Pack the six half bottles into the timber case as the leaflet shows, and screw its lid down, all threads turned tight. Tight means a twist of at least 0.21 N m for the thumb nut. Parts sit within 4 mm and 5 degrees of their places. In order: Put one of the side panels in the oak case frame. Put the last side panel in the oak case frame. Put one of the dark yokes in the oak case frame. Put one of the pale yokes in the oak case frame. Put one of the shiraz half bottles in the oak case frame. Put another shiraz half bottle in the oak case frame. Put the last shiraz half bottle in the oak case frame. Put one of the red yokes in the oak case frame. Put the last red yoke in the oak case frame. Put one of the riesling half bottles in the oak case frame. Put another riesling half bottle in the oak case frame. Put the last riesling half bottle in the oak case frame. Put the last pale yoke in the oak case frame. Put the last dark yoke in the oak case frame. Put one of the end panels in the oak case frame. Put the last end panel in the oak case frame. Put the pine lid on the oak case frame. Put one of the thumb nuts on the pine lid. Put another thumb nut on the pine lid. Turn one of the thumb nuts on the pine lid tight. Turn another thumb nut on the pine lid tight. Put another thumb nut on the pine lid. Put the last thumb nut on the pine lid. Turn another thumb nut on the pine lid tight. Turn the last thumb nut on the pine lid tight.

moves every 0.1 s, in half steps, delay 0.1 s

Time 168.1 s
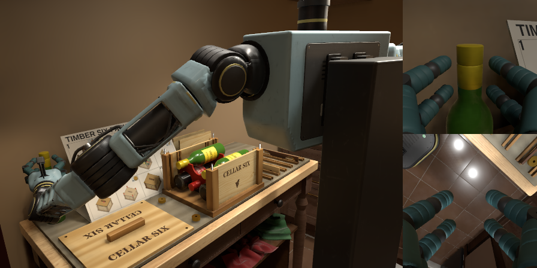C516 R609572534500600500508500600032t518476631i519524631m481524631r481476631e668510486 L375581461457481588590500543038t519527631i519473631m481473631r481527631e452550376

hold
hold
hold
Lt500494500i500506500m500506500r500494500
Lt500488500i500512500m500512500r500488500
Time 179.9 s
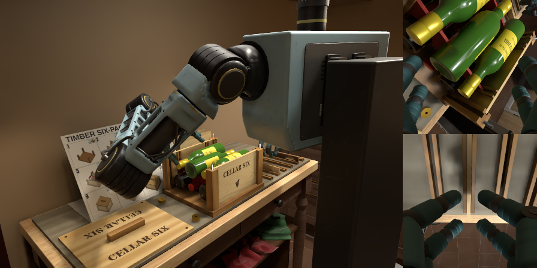C516 R568609547501600499569500572016t518484631i519516631m481516631r481484631e631525516 L481579484557570543573433511100t519558631i519442631m481442631r481558631e457559386

Rm500501500 L395530391495424437500e563496360
L393534391495424437500e578502382
L393540391497424437500
L397544394497426439500
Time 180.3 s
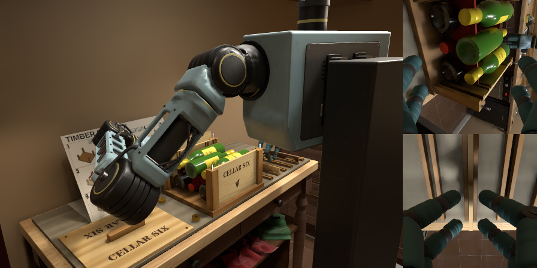C516 R567612547500600500570500572017t518483631i519517631m481517631r481484631e630526516 L465583468556551565537414535100t519558631i519442631m481442631r481558631e466558362

L406544399497430441500
L418540411496436445500
L440532430497446455500
L459524451499458465500
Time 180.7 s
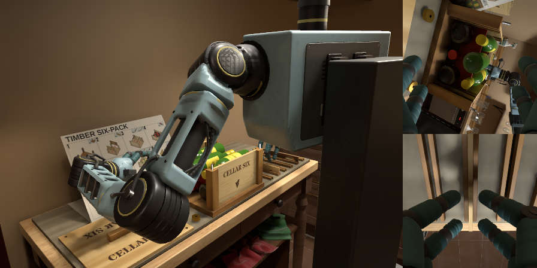C516 R567612547500600500570500572018t518483631i519517631m481517631r481484631e630526516 L449589452540535585489410542100t519558631i519442631m481442631r481558631e481560351

L478514472499474480500
L490508486
hold
hold
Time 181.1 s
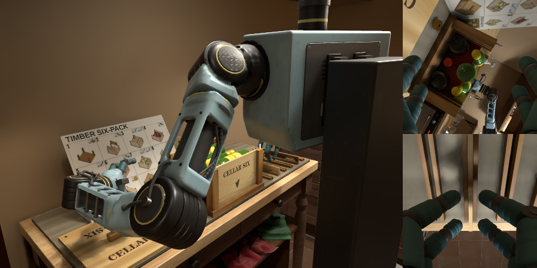C516 R567612547500600500570500572018t518483631i519517631m481517631r481484631e630526516 L444592448531531590473412540100t519558631i519442631m481442631r481558631e484560349

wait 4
R502498500 L502498500
L504498501
hold
hold
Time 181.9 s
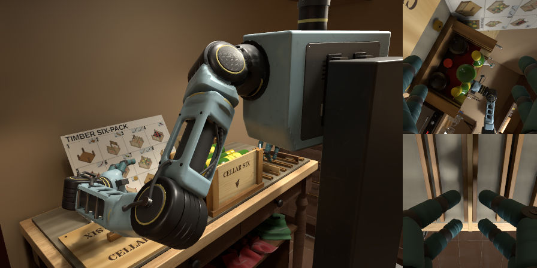C516 R567612547500600500570500572018t518483631i519517631m481517631r481484631e630526516 L444592448531531590472413540100t519558631i519442631m481442631r481558631e484560349

hold
hold
R502520498
R502540498
R502556498
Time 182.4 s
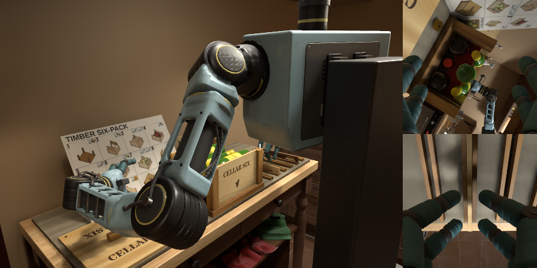C516 R567613547500600500570500572018t518483631i519517631m481517631r481484631e630526516 L445592448531531590472413540100t519558631i519442631m481442631r481558631e485560349

R502556498
R500540498
hold
hold
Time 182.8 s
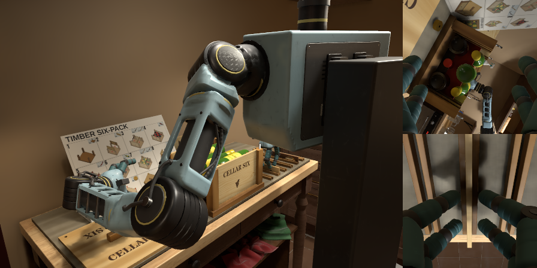C516 R567621547500600500570500572018t518483631i519517631m481517631r481483631e627530516 L445592448531531590472413540100t519558631i519442631m481442631r481558631e485560349

hold
R502500498
hold
Rt500505500i500496500m500495500r500504500
hold
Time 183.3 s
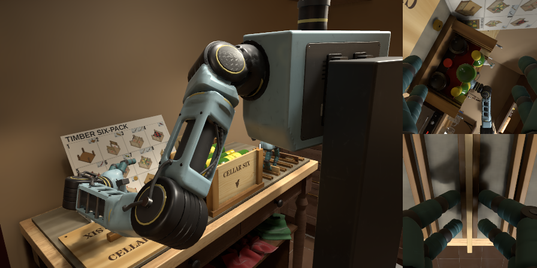C516 R567622547500600500570500572016t518484631i519516631m481516631r481484631e627530516 L445592448531531590472413540100t519558631i519442631m481442631r481558631e485560349

Rt500505500i500496500m500495500r500505500
Rt500505500i500496500m500495500r500505500
Rt500505500i500496500m500495500r500505500
Rt500505500i500496500m500495500r500505500
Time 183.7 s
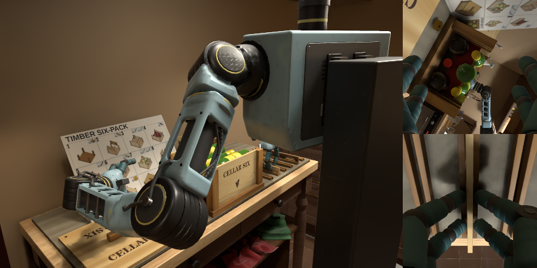C516 R567622547500600500570500572006t518490631i519512631m481511631r481489631e627530516 L445592448531531590472413540100t519558631i519442631m481442631r481558631e485560349

Rt500499500i500496500m500500499r500505500
Rt500505497i500493497m500491496r500508497
Rt500516492i500478488m500476487r500522488
Rt500524486i500467477m500465476r500533476
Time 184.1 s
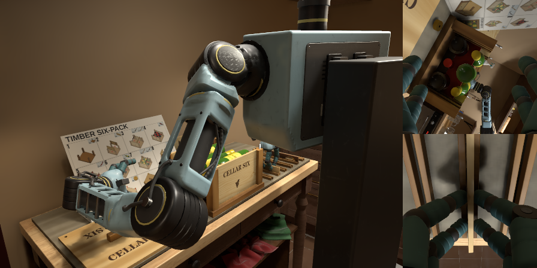C516 R567622547500600500570500572002t518492631i519510631m481509631r481492631e627530516 L445592448531531590472413540100t519558631i519442631m481442631r481558631e485560349

R502494498t500525484i500465474m500463473r500535472
R502472498t500524485i500466475m500464473r500535473
R500444498r500534474
R493404495502502500500
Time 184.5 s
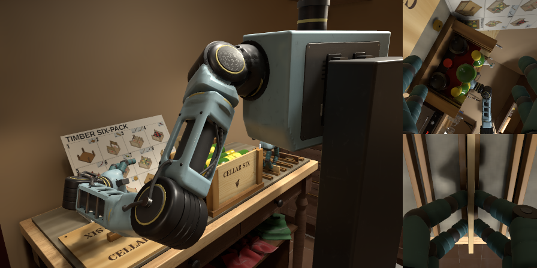C516 R567620547500600500570500572000t518493630i519509630m481508631r481493630e627530516 L445592448531531590472413540100t519558631i519442631m481442631r481558631e485560349

R480374487502504500500
R458356471504508499500
R434352456506510499500
R414358439506510501500
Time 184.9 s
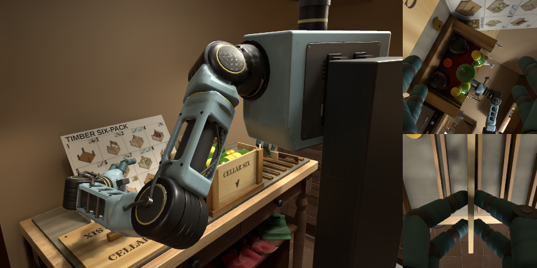C516 R564602545500600502571499570000t518493630i519509630m481508631r481493630e631524516 L445592448531531590473413540100t519558631i519442631m481442631r481558631e485560349

R398368426506508501500e448460523
R388384412504506503500
R379400401504502503500
R375422390502498502500
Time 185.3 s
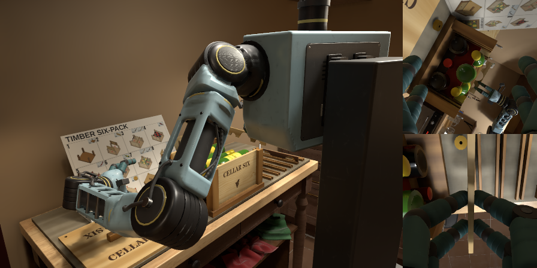C516 R545580532499600506575497567000t518493630i519509630m481508631r481493630e622517520 L445592448531531590473413540100t519558631i519442631m481442631r481558631e485560349

R374440382499496504500
R373458374495494503500
R376474368494492501500
R381490365494492501500
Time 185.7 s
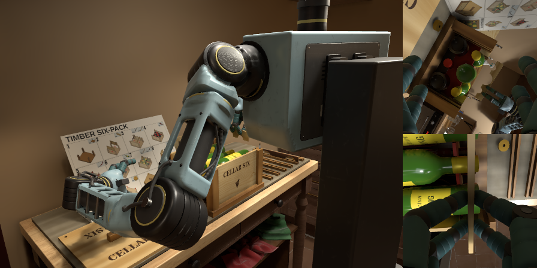C516 R528573516498600505573498568000t518493630i519509630m481508631r481493630e608516522 L445592448531531590472413540100t519558631i519442631m481442631r481558631e485560349

R387502366494492499500
R399510378494494499500
R413514392494496499500
R432520413496498499500
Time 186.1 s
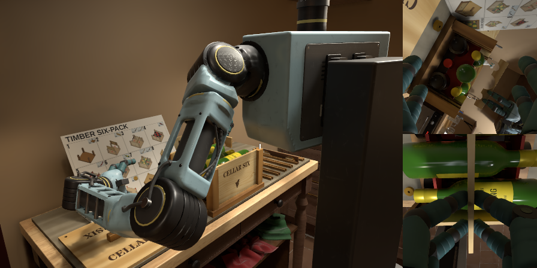C516 R509573494499600502570499571000t518493630i519509630m481508631r481493630e582517517 L444592448531531590472413540100t519558631i519442631m481442631r481558631e485560349

R450526432496500499500
R470534457498500500500
R485540478
R497532491t500522487i500465474
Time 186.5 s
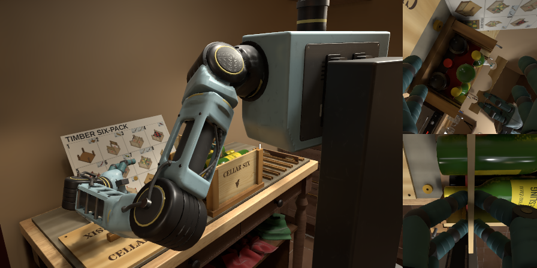C516 R502577486500600500570500571000t518493630i519509630m481508631r481493630e575519513 L444592448531531590472413540100t519558631i519442631m481442631r481558631e485560349

R503520496
hold
hold
hold
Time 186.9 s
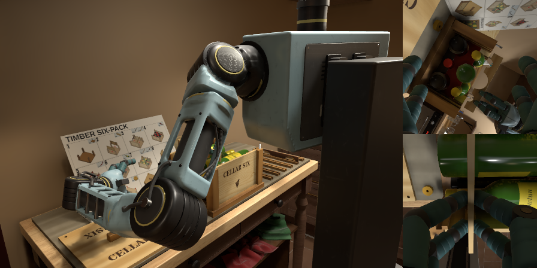C516 R502581485500600500570500571000t518493630i519509630m481508631r481493630e574521512 L445592448531531590472413540100t519558631i519442631m481442631r481558631e485560349

hold
R502502500500500498500
R500506500503500496500
R498510498
R498512498505500497500
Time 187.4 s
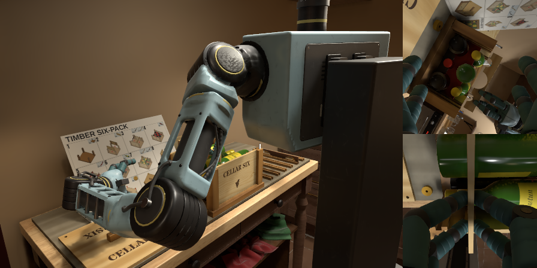C516 R502581485501600501570499571000t518493630i519509630m481508631r481493630e573521512 L445592448531531590472413540100t519558631i519442631m481442631r481558631e485560349

R500512498
R502512500
R504512499
R504512499
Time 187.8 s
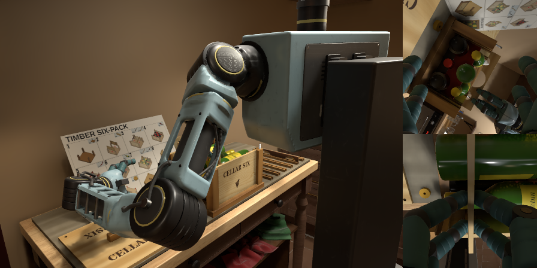C516 R501584485502600502570497571000t518493630i519509630m481508631r481493630e572522511 L444592448531531590472413540100t519558631i519442631m481442631r481558631e485560349

R504512499
hold
hold
hold
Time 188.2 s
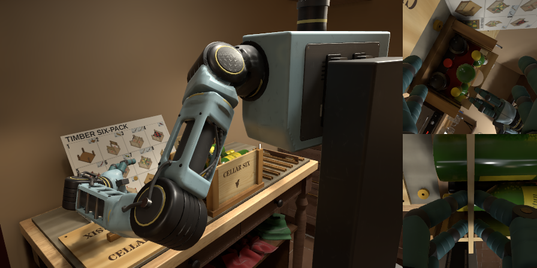C516 R501585485502600502570497571000t518493630i519509630m481508631r481493630e572522511 L445592448531531590472413540100t519558631i519442631m481442631r481558631e485560349

hold
R502516500
R502530498
R502540498
R502538498
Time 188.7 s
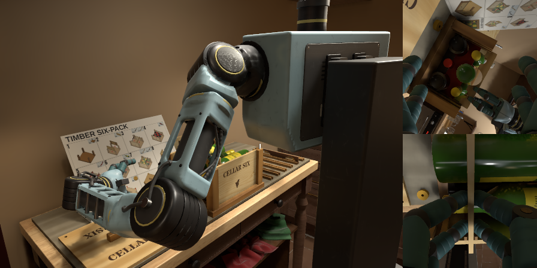C516 R501587485502600502570497571000t518493630i519509630m481508631r481493630e572523510 L445592448531531590472413540100t519558631i519442631m481442631r481558631e485560349

R502528498
hold
hold
R502502498500500500500
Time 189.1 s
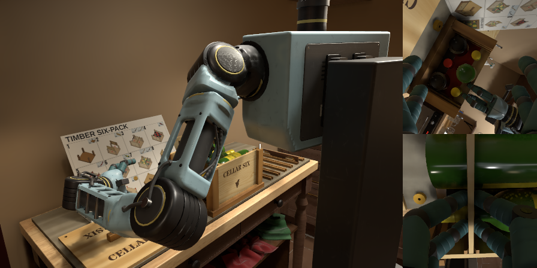C516 R501592485502600502570497571000t518493630i519509630m481509631r481493630e571525510 L445592448531531590472413540100t519558631i519442631m481442631r481558631e485560349

hold
hold
R502500500
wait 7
Rt500521488i500466475m500465474r500533475
Rt500510495i500482490m500481490r500518490
Rt500499500i500501500m500501500r500499500
Rt500498500i500502500m500502500r500498500
Rt500496500i500504500m500504500r500496500
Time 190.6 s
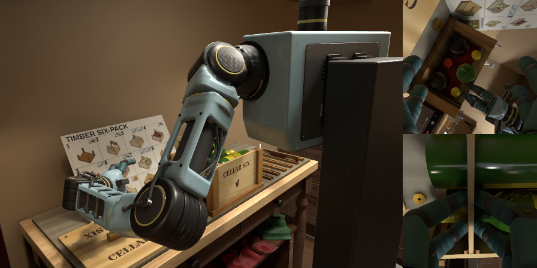C516 R501592485503600502570497572001t518492630i519510630m481510631r481492631e571525510 L445592448531531590472413540100t519558631i519442631m481442631r481558631e485560349

Rt500493500i500506500m500506500r500492500
Rt500493501i500507500m500506500r500492500
R504498499i500504500m500504500r500495500
hold
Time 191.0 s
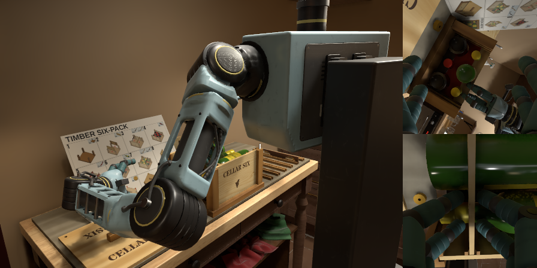C516 R501592485503600502570497572014t518486630i519516631m481515631r481485631e571526510 L444592448531531590472413540100t519558631i519442631m481442631r481558631e485560349

R504484499
R504466501
R504440501
R504416499
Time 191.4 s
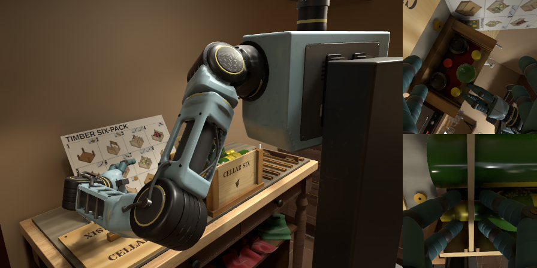C516 R501590485503600502570497571017t518484631i519517631m481517631r481483631e571525510 L444592448531531590472413540100t519558631i519442631m481442631r481558631e485560349

R502410498t500499500
R502420498
R502442498
hold
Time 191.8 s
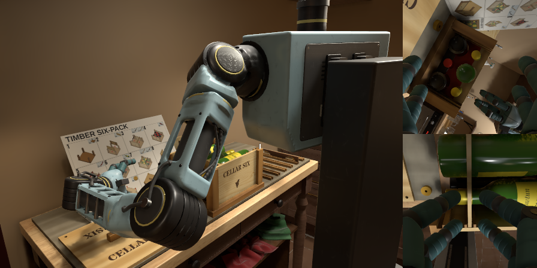C516 R501578485502600502570497571018t518483631i519517631m481517631r481483631e572519511 L445592448531531590472413540100t519558631i519442631m481442631r481558631e485560349

hold
hold
hold
hold
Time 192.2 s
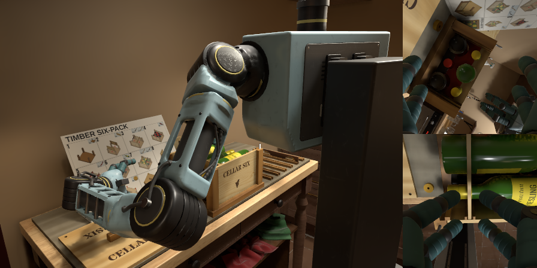C516 R501574485502600502570497571018t518483631i519517631m481517631r481483631e572517511 L444592448531531590472413540100t519558631i519442631m481442631r481558631e485560349

B500499503
B499495509
B497490519
B496485529
B495480538
